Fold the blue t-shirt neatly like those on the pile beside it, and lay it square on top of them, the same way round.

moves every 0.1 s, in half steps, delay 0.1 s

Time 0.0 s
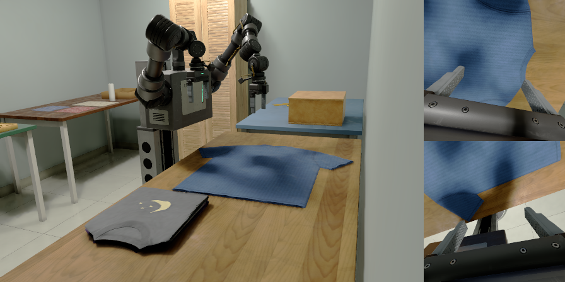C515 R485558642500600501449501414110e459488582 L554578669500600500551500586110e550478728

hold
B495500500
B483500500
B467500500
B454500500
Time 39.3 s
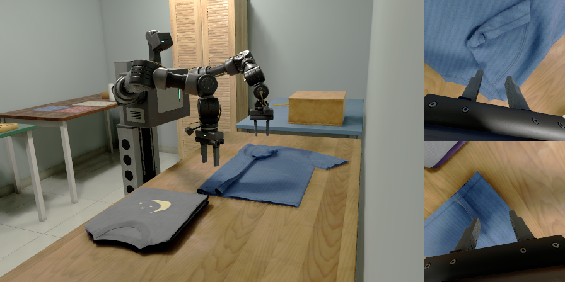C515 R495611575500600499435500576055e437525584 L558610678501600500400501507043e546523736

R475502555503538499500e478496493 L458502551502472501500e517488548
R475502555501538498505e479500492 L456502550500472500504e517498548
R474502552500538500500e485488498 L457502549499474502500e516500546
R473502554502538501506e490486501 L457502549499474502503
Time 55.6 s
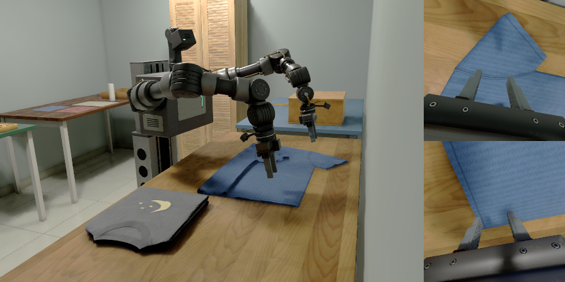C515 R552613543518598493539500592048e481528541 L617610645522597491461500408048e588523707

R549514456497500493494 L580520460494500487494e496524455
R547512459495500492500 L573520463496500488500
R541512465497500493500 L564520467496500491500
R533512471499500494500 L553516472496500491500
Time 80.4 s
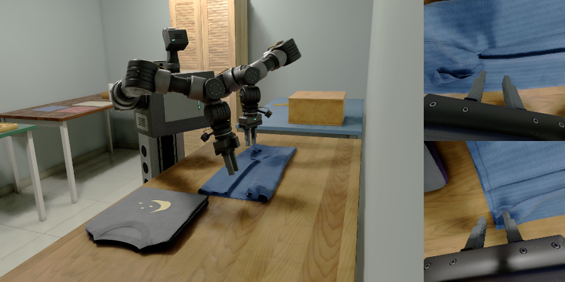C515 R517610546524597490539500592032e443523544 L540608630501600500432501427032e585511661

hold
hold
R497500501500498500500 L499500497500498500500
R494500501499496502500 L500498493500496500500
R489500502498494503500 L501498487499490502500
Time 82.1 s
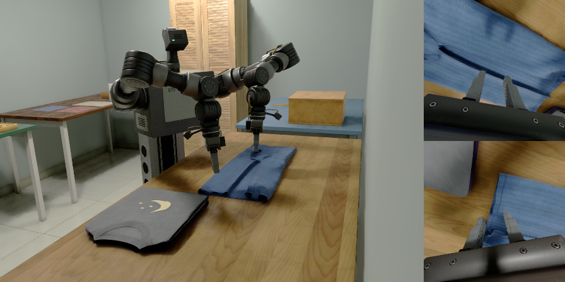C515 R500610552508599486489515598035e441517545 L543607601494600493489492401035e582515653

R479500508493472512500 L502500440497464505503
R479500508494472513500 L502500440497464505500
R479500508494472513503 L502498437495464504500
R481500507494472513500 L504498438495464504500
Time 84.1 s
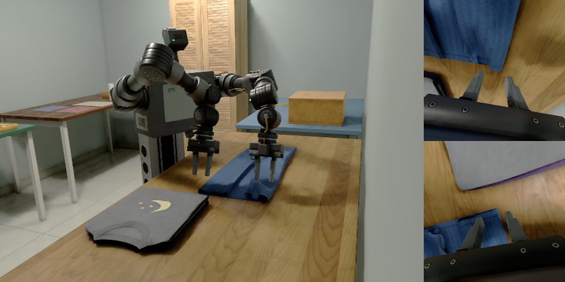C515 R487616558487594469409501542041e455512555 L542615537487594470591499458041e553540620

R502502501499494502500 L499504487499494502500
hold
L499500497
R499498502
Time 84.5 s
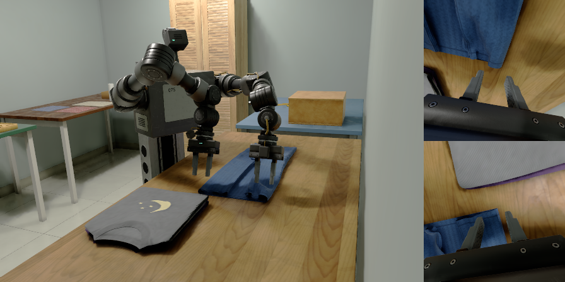C515 R487616558487594468408500539041e456512556 L542616535487594469592500461041e549542618

hold
R500500500 L502502501
R501510498 L502510501
R501520498 L501518498
R501530498 L502528497
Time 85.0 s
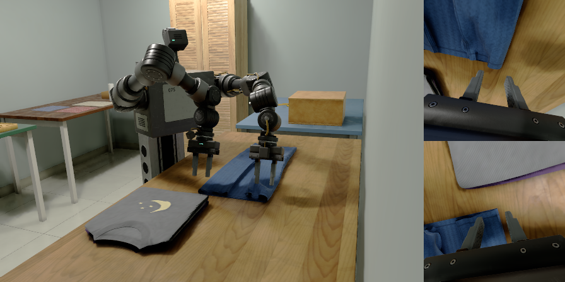C515 R487617558487594468408500539041e456513555 L542617535487594469592500461041e550542618

R501536498 L501536498499498502500
R503540499 L503540499
R503538499 L503536499
R503532499 L503532499
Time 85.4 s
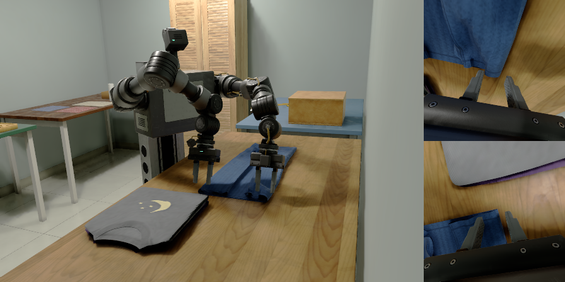C515 R487625557487594468408500539041e459519554 L542625534486594468592500462041e549547618

R500524500502500501500 L501524498
R500512500 L500512500
L500504500
R500500500
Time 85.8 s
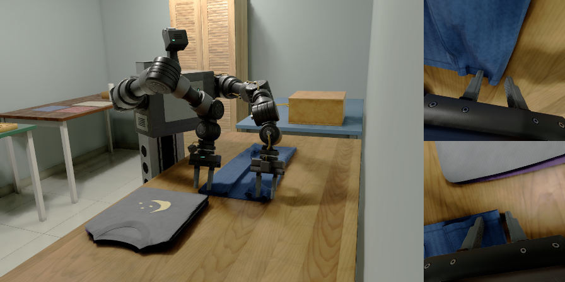C515 R487629557486594469408499539041e460523554 L543629534486594468592500462041e548551617

hold
hold
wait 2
R500502500 L500502500
R500504500 L498504499
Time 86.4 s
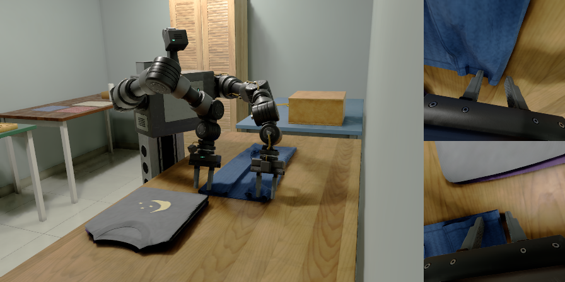C515 R487629557486594469408499539041e460523554 L543629534486594468592500462041e548551617

R498504499 L498506499
R498504499 L498506499
R498504499 L498506499
R501506498 L499506497
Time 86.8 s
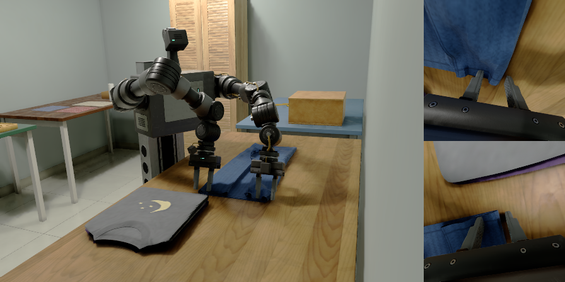C515 R487630557486594469408499539041e460524553 L542630534486594468592500462041e548552617

R499506497 L499506497
L499506497
R499504497
R499506497500500500495 L498506499500500500495
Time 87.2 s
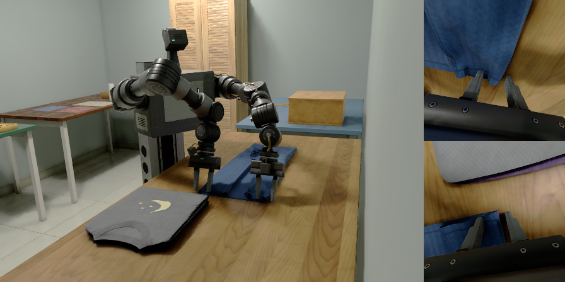C515 R487631557487594469408500539041e460525553 L542630533486594468592500462041e546552617

R501504498 L497506501
R502504497499500502491 L496508500500500500491
R505504496 L496508500
R505504496500500500495 L496506502501500498495
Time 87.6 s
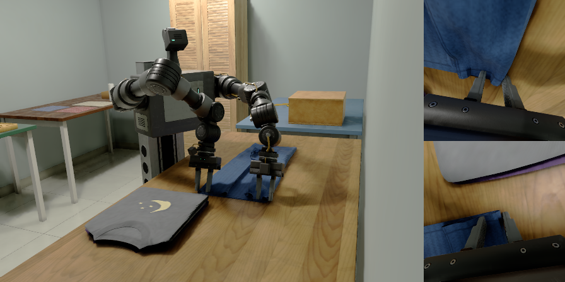C515 R488631557487594468408500539032e460525553 L542630534486594468592501461032e547552617

R505506496 L494508501
R505506496502500501495 L496508500500500500495
R505506496 L494508501500500500500
R505506496501500503495 L496508502500500500496
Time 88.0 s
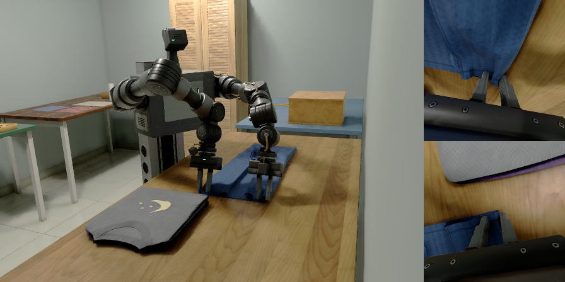C515 R489631556487594469408500539023e461525553 L541630534486594468592500461022e547552617

R505506496
R504506498500500500495 L497508501500500500495
R505506496 L494508501
R505506496502500501493 L494508501501500498493
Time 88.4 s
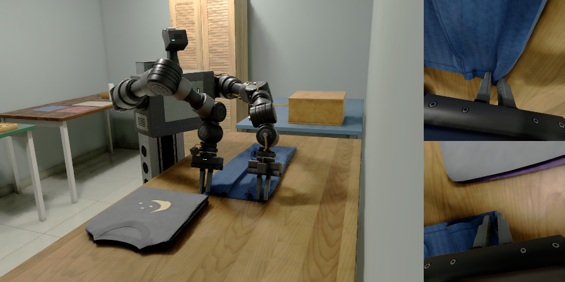C515 R490631556487594468408500539013e461525554 L540630534486594468592500461013e548552617

R507506497502500501494 L492508502501500498494
R508506495500500500495 L492508502500500500495
R507506497 L493508503
hold
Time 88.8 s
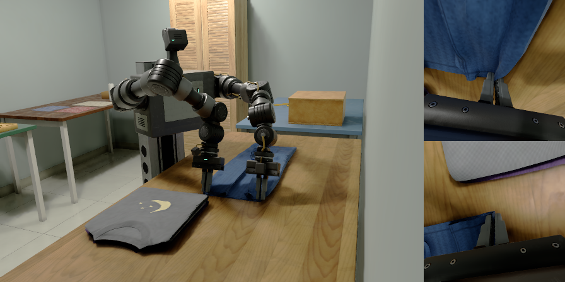C515 R491631555486594468408500539005e461525554 L538630535487594467592500461005e549552618

hold
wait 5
R501502498 L500506500
R501498498 L500500500
R501488498 L500490500
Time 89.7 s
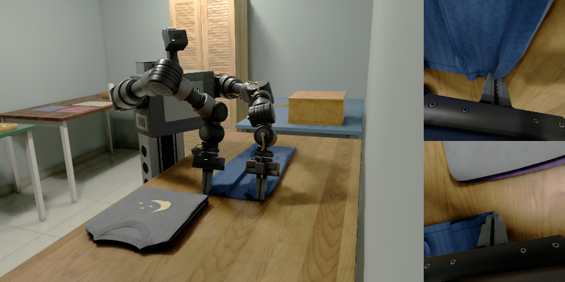C515 R491631555487594468408500539003e462525554 L538630535487594467592500461003e550552618

R500476500499500502500 L498476499
R499462502496500502500 L500462500497500501500
R501454503 L502454501
R501444503496500502500 L503446502496500502500
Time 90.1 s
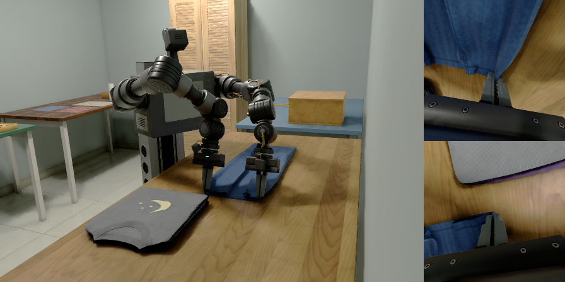C515 R491626555486594468408500539003e461522555 L538626535486594467592500461003e551549618

R500440500496500502500 L500440500496500502500
R500438500496500502500e497436531 L502438501
R499440502496500502500e497432538 L499438502497500501500
R501438503496500502500 L499438502496500502500
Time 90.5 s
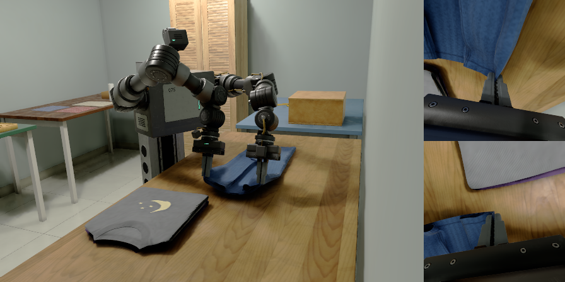C515 R491614555485593465408500539003e460512559 L539614535485593465592500462003e554542620

R500438504496500502500 L501440503496500502500
R501438503496500502500 L502438501496500502500
R501440503496500502500 L502440501
R501440503496500502500e492446540 L502438504496500500500
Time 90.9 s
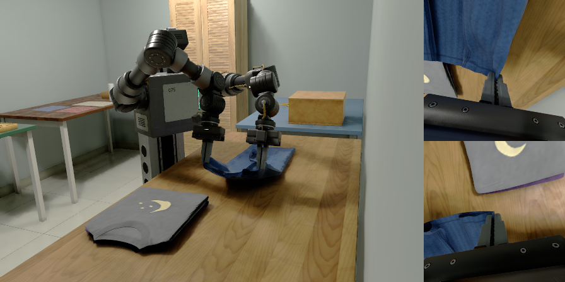C515 R491601556484591462408500539003e457500565 L539601535484591463592501462003e556535623

R502438504496500502500e491440548 L501438506494500501500
R501436506496500502500 L503436507
R503438507496500502500 L501438506496502502500
R502438504496500502500 L501438503
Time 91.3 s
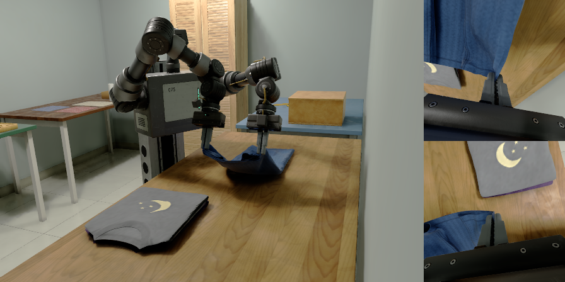C515 R492588556483590460408499539003e455490573 L539588536483590460592500462003e557527625

R501440506496500502500 L502440504497500501500e499460516
R502440508e484456547 L503440507497500501500
R502438508497500501500e485454554 L504438509497500501500
R504436509e483460546 L504436509
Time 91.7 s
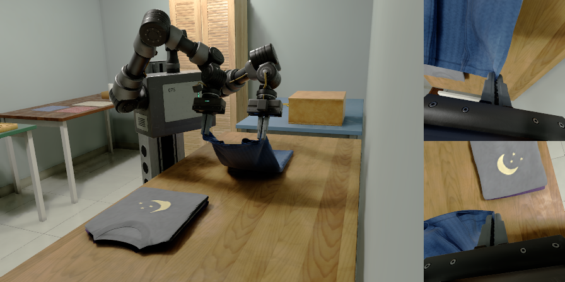C515 R492575558482589458408499538003e452482580 L540576537482589458592500461003e557519628

R505440510e485470535 L504438509
R504442509 L504442509
R504442509 L505442510
R504444512 L504446512e484460514
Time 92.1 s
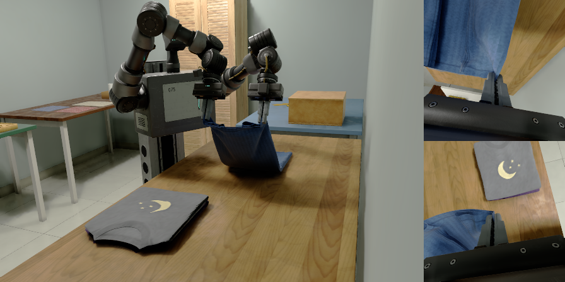C515 R493562559482588457408500538003e449475589 L541563539482589458592500461003e555512630

R506450513 L504452512e486462515
R504460512 L502460511e486474510
R502470508 L503468507e489484507
R502480504 L502480504
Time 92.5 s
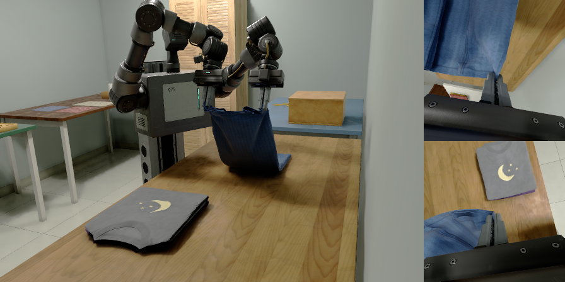C515 R494552562482588457408500538003e447471595 L542552542482589457592500461003e552504632

R502488501 L502488501
hold
L500498500
hold
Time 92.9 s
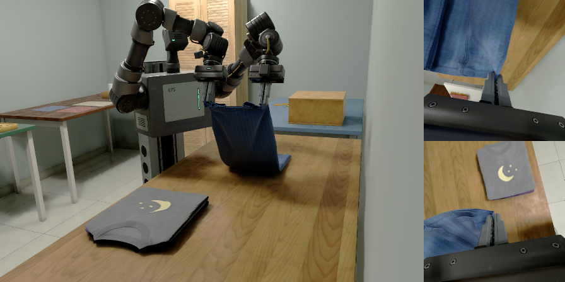C515 R495549563482588457408500538003e446470597 L542549542482589458592500461003e550503633

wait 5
R501498506 L503498507
R505498515503500499500 L505496515501500498500
R510496530 L511494528503500499500e523482527
R514494542506500499500 L515492540504500498500e528476534
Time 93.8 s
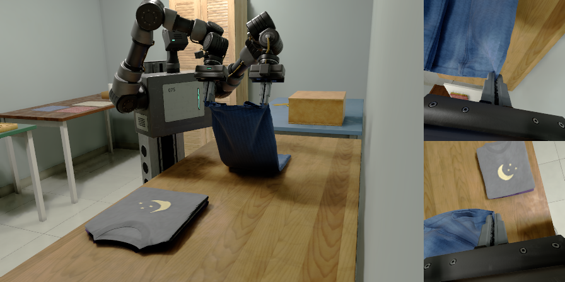C515 R495549564482589458408500538003e447470597 L543549544482589458592500461003e551502634

R519494552507500497500e506494525 L521494553507500497500e534474543
R524496560509502496500e505492536 L523496562507500497500e537474547
R524498563509502496500e506494535 L526498564509500496500
R524500563509500496500 L526500564509500496500
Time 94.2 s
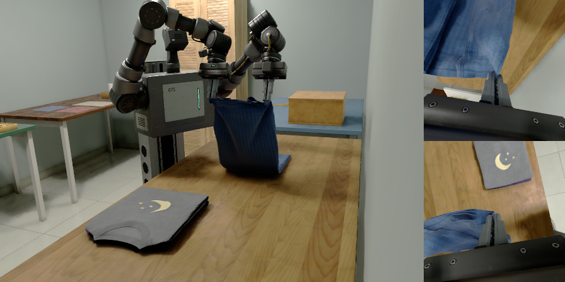C515 R500548575484591462408500539003e448469603 L547548555484591462592500462003e559497643

R524506563510500495500 L526504564509500496500e528478546
R524514560510500495500 L524510563510500495500e523480545
R524520563512500496500 L526518564512500496500e525488539
R524524560512500496500 L524524560512500496500e522490536
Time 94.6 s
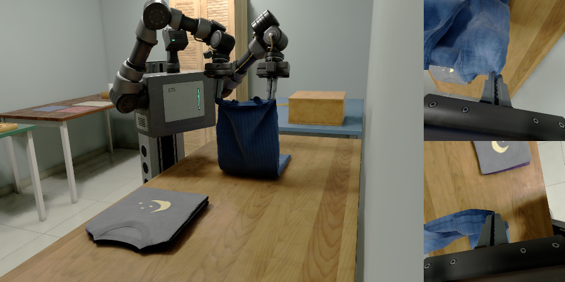C515 R505550589487594469408500539003e450469606 L553549568487594468592500462003e565493652

R523530557512500496500 L523530557512500496500e521490537
R522534552509500496500 L521532553509500496500e522496533
R520536551509500496500 L522538552509500496500
R519540548509500496500 L521540549509500496500
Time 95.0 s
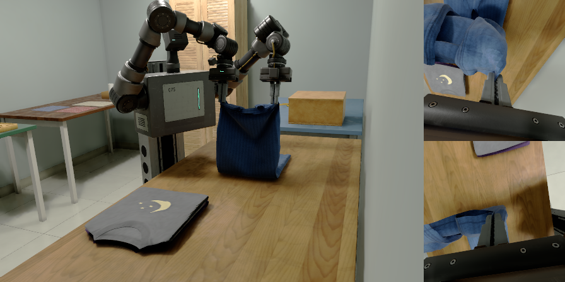C515 R510556600490596476408500539003e455472604 L557556580490596475592500462003e570492660

R519546545509500496500e531528477 L519546545509502496500
R518550542508500495500e536532478 L517550544508500495500
R514548537507500497500 L514548537507500497500
R510540530507500497500 L511542531507500497500
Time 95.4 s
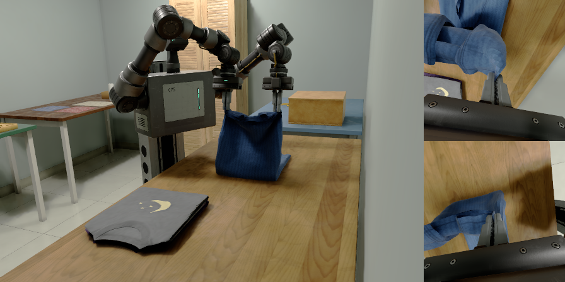C515 R514566610492598481408500539003e461478601 L562566590492598481592500462003e576495665

R506528520 L509528520
R502518511503500499500 L502518511503500499500
R501510506 L500508504
hold
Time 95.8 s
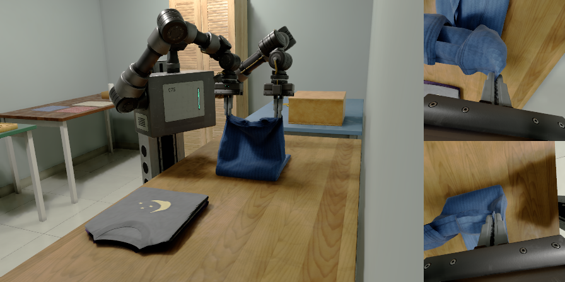C515 R515571613493598484408500539003e465482599 L563571593493598484592500461003e580498666

R500500500
hold
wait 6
R498500499 L499500497
R497500498 L498500496 B500500502
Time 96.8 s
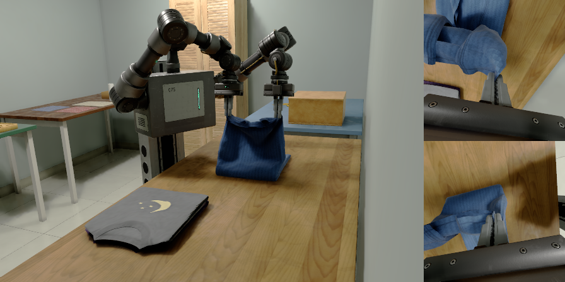C515 R516571613493598484408500539003e465482599 L563571593493598484592500461003e580498666

L496500495501502498500 B500500505
R497498498500502500500 L494498494 B500500508
R495498497 L494498494500502500500 B500500510
R493500493500502500500 L492500490 B500500513
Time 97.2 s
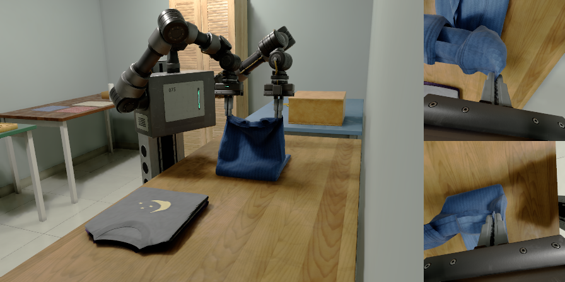C515 R516571614493598484408500538003e466482598 L564571594494599484592500462003e579498666

R492500490500504500500 L488500485500504500500 B500500515
R490500489500506500500 L486500481500506500500 B500500517
R487500487500506500500 L483498478498506499500 B500500518
R484500485500506500500 L481500474498506499500 B500500520
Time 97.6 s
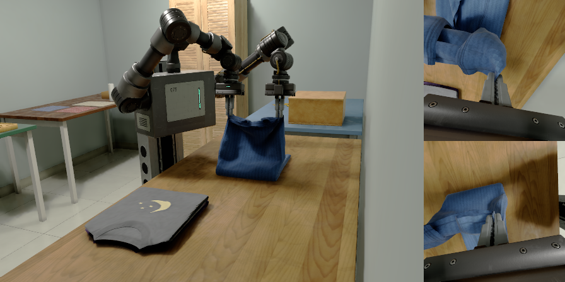C515 R517571615494598484407500537003e468481597 L565571596493598484593500463003e578498669

R483498482500506500500 L480500471500506500500 B500500521
R483498482500508500500 L477500469500508500500e477494469 B500500522
R481500481500508500500 L475500465500508500500 B500500523
R480500480500508500500 L473498464500508500500 B500500524
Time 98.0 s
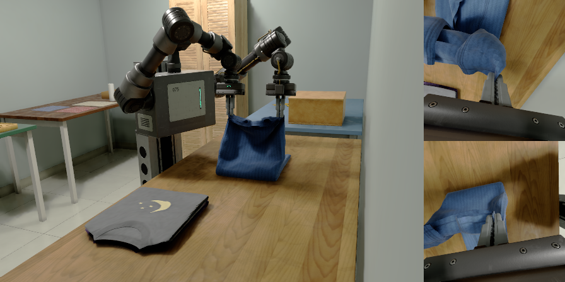C515 R518571616494598484407500536003e471481594 L566571597494598484593500464003e575498671

R479500477500510500500 L473498464500508500500 B500500524
R479498477502510501500 L473500464498510499500 B500500524
R479500477502510501500 L472500461498510499500 B500500524
R479500477500508500500 L472500461500510500500 B500500524
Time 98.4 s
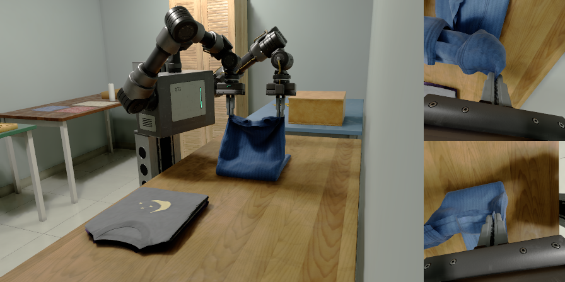C515 R518571616494599484407500536003e474481591 L566571598494598483594500465003e571498672

R478500479499508502500 L472500461500510500500 B500500522
R478498479500510500500 L472500461500508500500 B500500521
R479500477500510500500 L474498462498508499500 B500500520
R481500478500508500500 L475498465498508499500 B500500519
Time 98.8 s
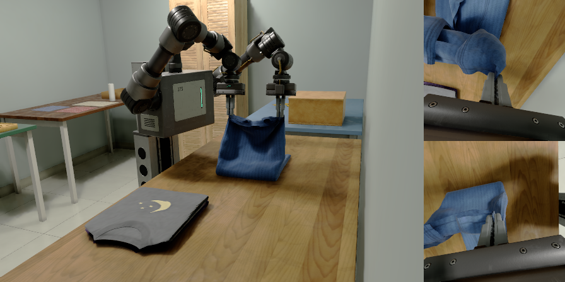C515 R518571616494599484407500536003e477481587 L566571597494598484594500465003e566499672

R481500481499508502500 L477500469500508500500 B500500516
R485498483500508500500 L478500472500508500500 B500500514
R485500483500506500500 L479500473500508500500 B500500512
R485500486500504500500 L483500475500506500500 B500500510
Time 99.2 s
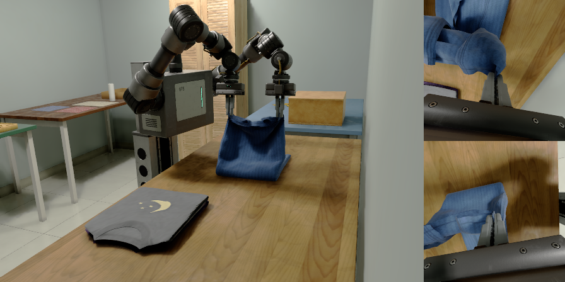C515 R517571615494598484407500537003e479481584 L565571596494598483593500464003e562499671

R489500488500504500500 L485500479500504500500 B500500508
R491498492500504500500 L489500484500504500500 B500500505
R493498493500504500500 L491500487e484494488
R494500494500504500500 L492500490500502500500e486494491
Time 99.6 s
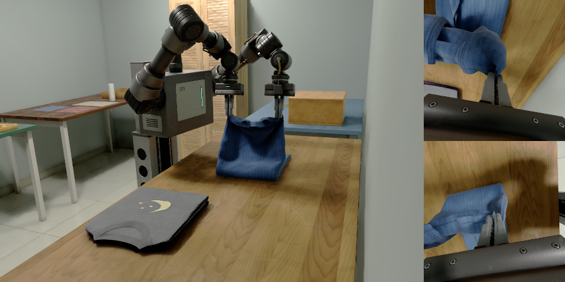C515 R516571614494598484407500538003e480481582 L564571594493598484593500462003e559500670

R493500496 L493498493499502497500e493498493
R495500497 L496498495e496500495
L498500496500502500500
L498500499
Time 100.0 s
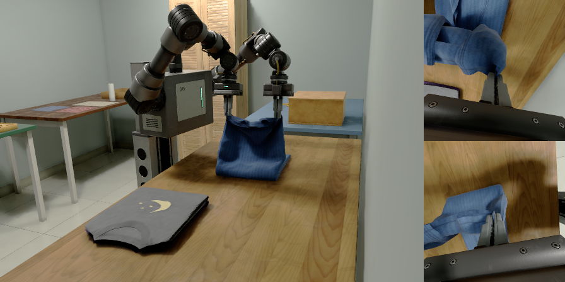C515 R515571613493598484408500539003e479481581 L563571593494598484592499461003e557499668

L500500500500500500500
hold
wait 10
R501506506 L501506506
R504514512499500502500 L504514512497500501500
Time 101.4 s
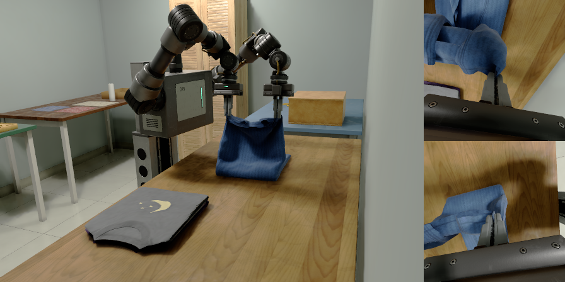C515 R515571613493598484408500539003e479481581 L563571593493598484592500461003e557499668

R509528523496500502500 L511528524
R515538533494500501500 L516538534496500502500
R518548540494500501500 L518546540495500504500
R518550540496500502500 L517550541493500503500
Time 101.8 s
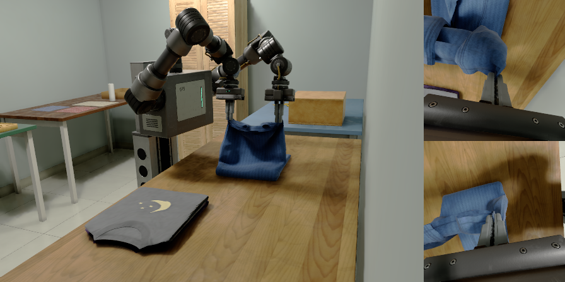C515 R517578618492598481408500539003e485483586 L565578598492598481592500461003e563502673

R516552538496500502500 L517552541494500501500
R516552538496498502500 L516552538496500502500
R516552538 L514552537
R515554540501500498500 L515554540501500498500e527524529
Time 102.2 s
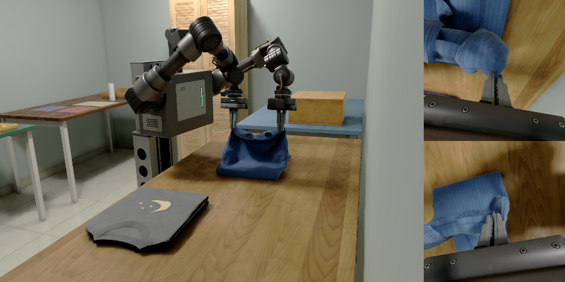C515 R521589626490597478408500538003e495490595 L569589606490597478592500461003e574508683

R514554537 L516554538e521520523
R513554536504500498500 L514554537503500499500
R514552535 L514552535503500499500
R515550533503500499500 L515550533504500498500
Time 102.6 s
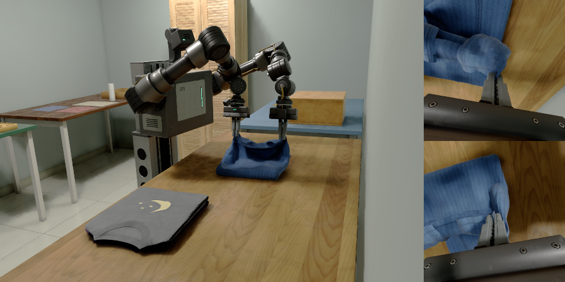C515 R524600634492598479408500539003e504499601 L572600614491597479592500461003e580514688

R510536525503500499500 L511536524
R505522515 L506524516
R501510506 L500510507
hold
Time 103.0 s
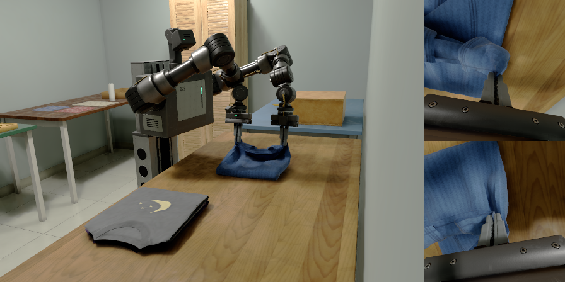C515 R526607639492598481408500539003e508505605 L574607619492598481592500461003e583518691

hold
hold
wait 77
R501502506 L502502504
R502506511503500499500 L504506509503500499500
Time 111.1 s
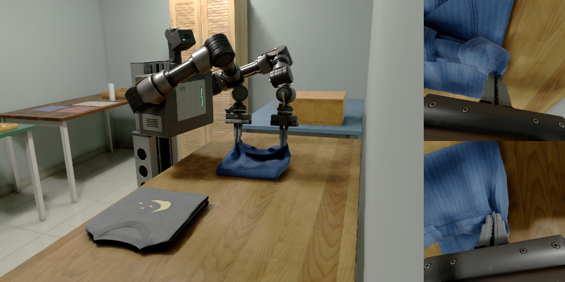C515 R526607639492598481408500539003e508505605 L574607619492598481592500461003e583519691

R507514519504500498500 L507514519504500498500
R508518524506500499500 L511518524506500499500
R511520528506500499500e518536502 L512522529506500499500
R512520529507500497500 L512522529507500497500
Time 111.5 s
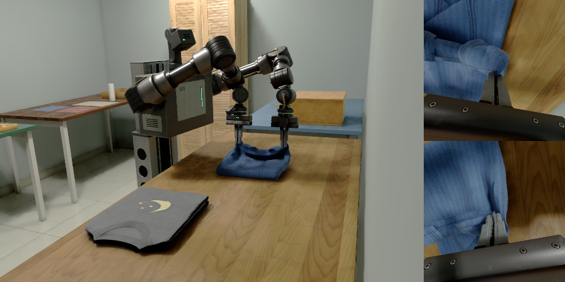C515 R527610642493598483408500539003e510508607 L575610622493598483592500461003e584520692

R512522529507500497500 L511522528507500497500
R511522528507500497500e514532504 L511520528507500497500
R510522530507500497500e517542499 L512520529507500497500
R511520531507500497500e514540500 L512520529507500497500
